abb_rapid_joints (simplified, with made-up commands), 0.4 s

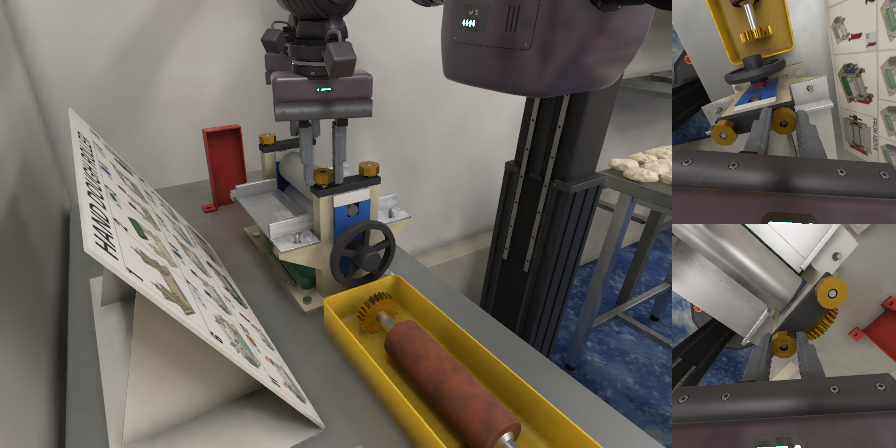R joints 119 36 -114 120 -72 17 128, 404 -124 196, 0 0 -100, 70 -72 0, 26. L joints 128 16 -130 104 -55 29 -116, 472 77 196, 0 0 -100, 94 -33 0, 26. Torso joints 785. Base. Camera 696 526 391, -42 -78 -47, -88 48 -1
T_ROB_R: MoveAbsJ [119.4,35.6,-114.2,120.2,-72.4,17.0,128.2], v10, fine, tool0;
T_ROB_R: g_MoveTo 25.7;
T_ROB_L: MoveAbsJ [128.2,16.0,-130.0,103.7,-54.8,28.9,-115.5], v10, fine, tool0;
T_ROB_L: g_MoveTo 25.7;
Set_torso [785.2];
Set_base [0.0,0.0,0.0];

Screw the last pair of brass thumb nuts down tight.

T_ROB_R: MoveAbsJ [119.0,35.6,-113.8,120.2,-72.8,16.8,132.2], v10, fine, tool0;
T_ROB_R: g_MoveTo 36.7;
T_ROB_L: MoveAbsJ [127.0,16.6,-128.4,103.4,-56.7,28.2,-120.2], v20, fine, tool0;
T_ROB_L: g_MoveTo 36.7;
Set_base [0.0,-0.1,0.0];
